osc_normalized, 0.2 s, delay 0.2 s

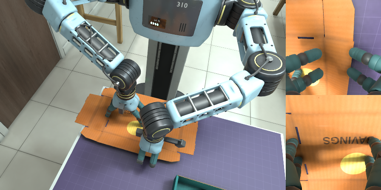R 418 -62 13, 0 0 -100, 0 100 0, 112, tips 19 -66 131, 19 66 131, -19 66 131, -19 -67 131. L 515 54 20, -9 0 -100, 100 0 -9, 37, tips 19 30 114, 19 -24 110, -19 -24 110, -19 30 114. Base. Camera 787 74 677, -58 -13 -81, -28 96 5

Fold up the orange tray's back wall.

[0.000, 0.000, 0.000, 0.000, 0.000, 0.000, -0.82, 0.000, 0.000, 0.000, 0.000, 0.000, 0.000, 0.000, -0.007, -0.003, 0.000, 0.000, 0.000, -0.009, 0.000, 0.005, 0.000, 0.000, 0.000, 0.57, 0.000, -0.011, -0.005, 0.000, 0.018, -0.001, 0.000, 0.018, -0.001, 0.000, -0.018, -0.007, 0.000, 0.000, 0.000]
